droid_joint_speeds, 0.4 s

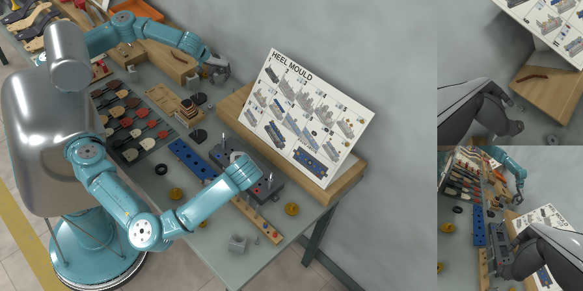R joints 98 80 -52 82 116 -97 -48, 473 -458 226, 1 3 -100, 51 86 3, 20, tips 15 22 124, 15 71 125, 6 43 74. L joints 113 15 -91 75 65 -73 61, 674 40 134, 1 0 -100, -100 7 -1, 23, tips 15 -19 125, 15 -70 126, 6 -43 74. Torso joints 173. Base. Camera 137 -1010 1176, 28 56 -78, 89 -46 -1

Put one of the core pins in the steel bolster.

[-0.21, -0.11, -0.05, -0.87, -0.11, -0.07, -0.85, 0.91, 0.001, 0.008, -0.002, 0.002, -0.012, -0.002, 0.000, 0.000, -0.003, -0.22, -0.33, -0.07, -0.99, 0.03, 0.43, -0.44, 0.88, 0.000, -0.014, -0.003, 0.001, 0.014, -0.003, 0.000, -0.001, -0.003, -0.001, 0.000, 0.000, 0.000]
